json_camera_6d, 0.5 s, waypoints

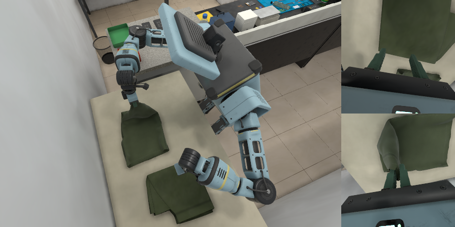R -202 -55 990, 3 53 84, 35 78 -51, 10. L 78 277 866, 3 47 88, -93 33 -15, 60. Base. Camera 1041, -3 -48 -88
{"right": {"position": [-0.202, -0.055, 0.990], "rotation": [0.934, -0.315, 0.166, 0.355, 0.784, -0.509], "gripper": 0.010}, "left": {"position": [0.078, 0.277, 0.866], "rotation": [0.356, 0.819, -0.450, -0.934, 0.326, -0.146], "gripper": 0.060}, "base": [0.000, 0.000, 0.000]}

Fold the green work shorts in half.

{"right": {"position": [-0.190, -0.042, 0.946], "rotation": [0.931, -0.317, 0.179, 0.363, 0.782, -0.506], "gripper": 0.005}, "left": {"position": [0.078, 0.277, 0.866], "rotation": [0.356, 0.819, -0.449, -0.934, 0.326, -0.147], "gripper": 0.060}, "base": [0.000, 0.000, 0.000]}
